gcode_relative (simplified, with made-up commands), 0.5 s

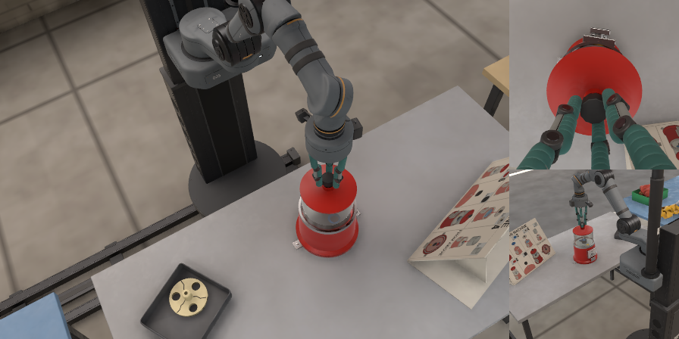R 620 52 273, 0 0 -100, -78 63 0, 31. Base. Camera 1151 -307 1305, -52 18 -83, 47 87 -11

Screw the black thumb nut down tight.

G91 G1 X0.0 Y0.0 Z-0.3 A-0.3 B0.0 C-58.6 S18.9
